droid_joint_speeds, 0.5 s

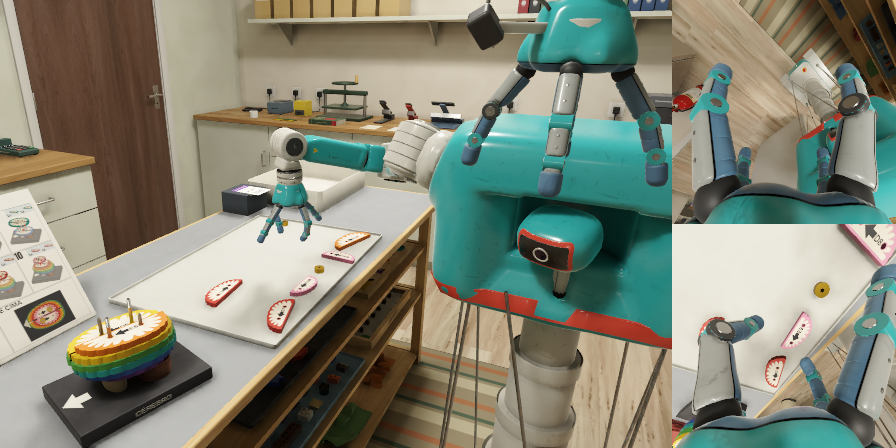R joints -65 29 72 127 -101 105 69, -50 -583 129, -1 0 -100, 24 97 0, 61, tips 0 -37 123, 96 0 109, 0 37 123, -96 0 108. L joints 123 19 -62 55 -68 114 -20, 418 -18 457, 0 0 -100, 0 -100 0, 126, tips 0 73 123, 73 0 123, 0 -73 123, -73 0 123. Torso joints 414. Base. Camera 865 -6 550, -84 -42 -35, -45 89 1

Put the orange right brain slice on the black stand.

[-0.02, -0.57, 0.24, -0.40, -0.25, 0.01, -1.04, 0.52, 0.000, 0.000, 0.000, 0.000, 0.000, 0.000, 0.000, 0.000, 0.000, 0.000, 0.000, 0.000, -0.01, 0.00, 0.00, 0.01, 0.00, 0.00, 0.00, 0.00, 0.000, 0.000, 0.000, 0.000, 0.000, 0.000, 0.000, 0.000, 0.000, 0.000, 0.000, 0.000, 0.003, 0.000, 0.000, 0.000]
